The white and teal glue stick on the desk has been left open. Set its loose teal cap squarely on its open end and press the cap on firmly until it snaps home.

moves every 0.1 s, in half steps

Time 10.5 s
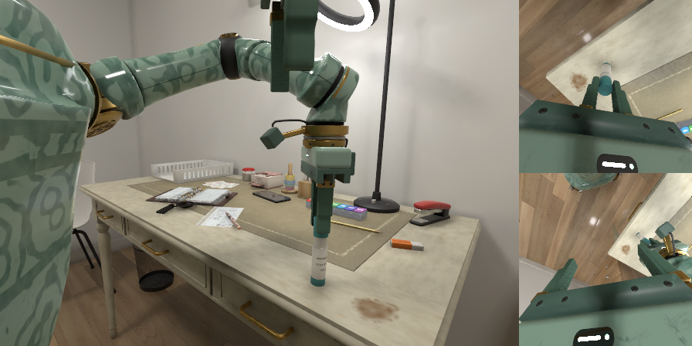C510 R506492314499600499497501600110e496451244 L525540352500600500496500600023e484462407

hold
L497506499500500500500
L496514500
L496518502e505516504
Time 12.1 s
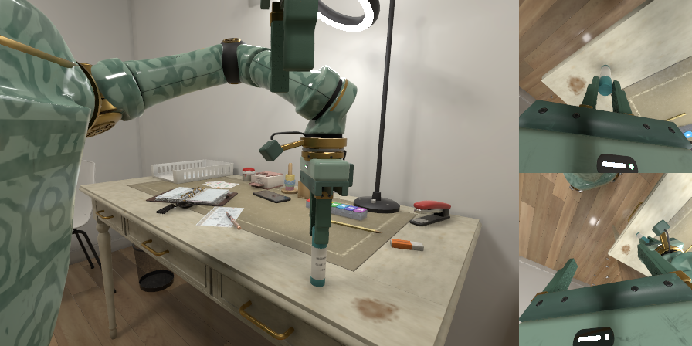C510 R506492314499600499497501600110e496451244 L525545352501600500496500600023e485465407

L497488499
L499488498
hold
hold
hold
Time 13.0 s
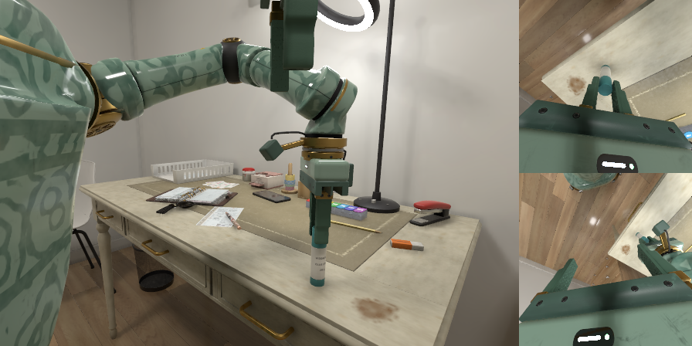C510 R506492314499600499497501600110e496451244 L524545352500600500496500600023e485464407

hold
hold
hold
L498496501
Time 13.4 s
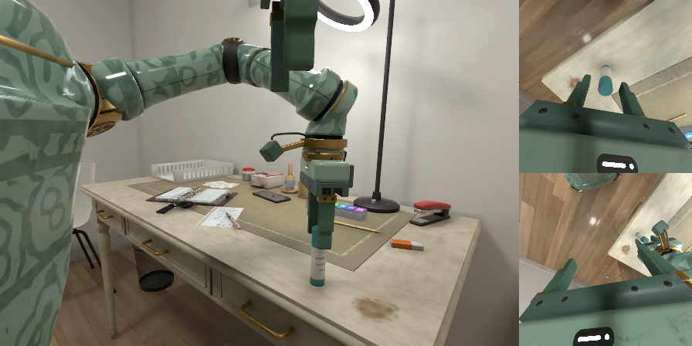C510 R506492314499600499497501600110e496451244 L525545352500600500496500600052e485464407

L498488501
L498474501e495494503
L500452500e490484503
L500432500e485478506
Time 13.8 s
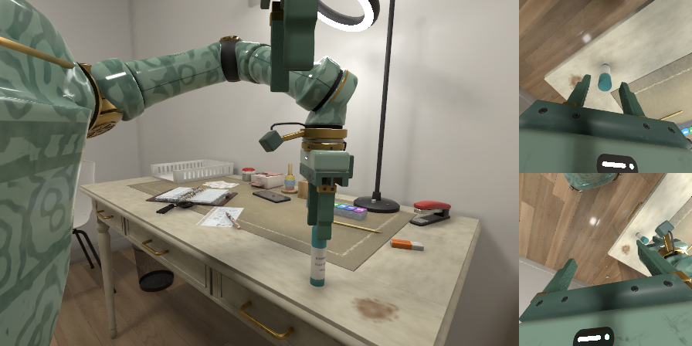C510 R506492314499600499497501600110e496451244 L524540352500600500496500600052e484463408

L499420498e483476507
L497424499e486478503
L500442500
L500464500
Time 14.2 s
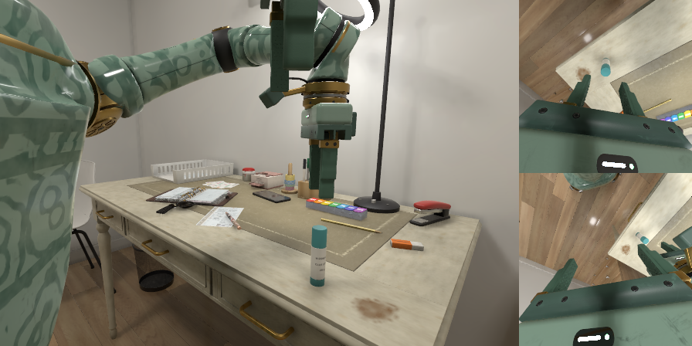C510 R506492314499600499497501600110e496451244 L524526352501600500496500600052e480457408

L499482498
hold
hold
hold
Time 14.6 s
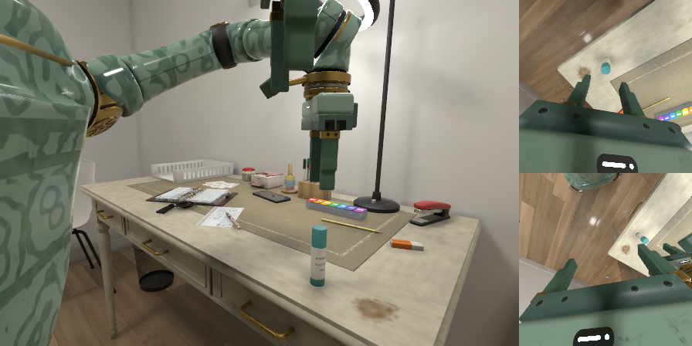C510 R506492314499600499497501600110e496451244 L524523352500600500496500600052e480456408

hold
hold
hold
hold
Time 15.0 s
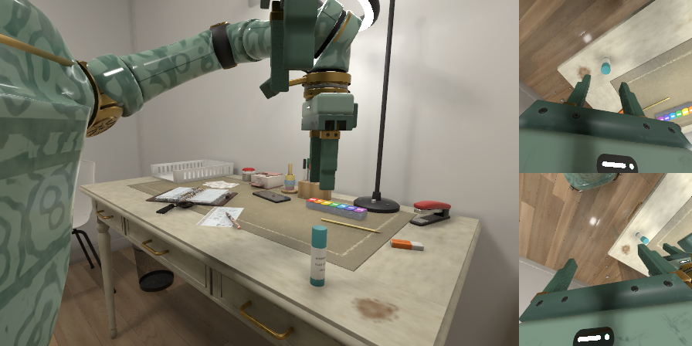C510 R506492314499600499497501600110e496451244 L524523352500600500496500600052e480456408

hold
hold
hold
hold
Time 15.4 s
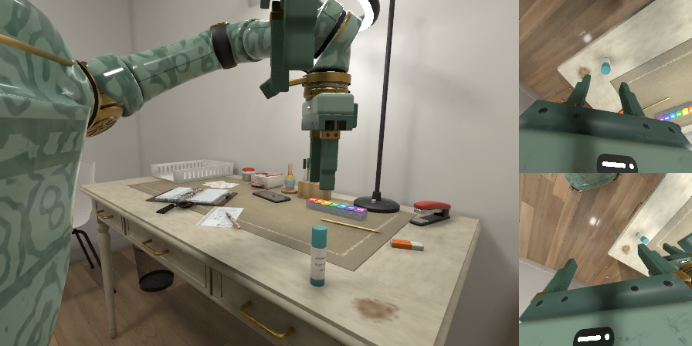C510 R506492314499600499497501600110e496451244 L524523352500600500496500600052e480456408

done
